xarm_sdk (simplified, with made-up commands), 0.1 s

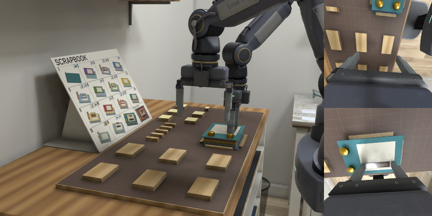R 371 -30 56, 0 0 -100, 2 -100 0, 77. L 411 203 144, 0 0 -100, -100 -1 0, 110. Base. Camera 190 1128 374, 33 -92 -22, -94 -34 1
right.set_servo_cartesian([371.0, -29.5, 55.8, -179.9, 0.1, 0.9])
right.set_gripper_position(595)
left.set_servo_cartesian([411.1, 202.7, 143.8, -179.9, -0.1, -89.6])
left.set_gripper_position(849)
base.move(0.0, 0.0, 0.0)

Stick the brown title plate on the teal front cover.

right.set_servo_cartesian([371.0, -29.0, 62.2, -179.9, 0.0, 0.9])
right.set_gripper_position(649)
